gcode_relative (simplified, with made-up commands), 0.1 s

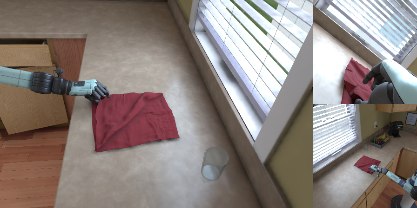R 107 615 944, 34 48 -81, 46 67 58, 21, tips 15 21 124, 15 72 125, 6 43 75, -10 40 66, -21 39 60. Camera 808 187 1614, -51 56 -65, 70 72 7

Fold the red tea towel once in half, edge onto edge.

G91 G1 X-0.4 Y-0.3 Z-0.6 A0.2 B0.0 C0.2 S14.3
M100 (thumb) 0.0 2.1 0.0
M100 (index) 0.0 -2.1 0.0
M100 (middle) 0.0 0.1 -1.4
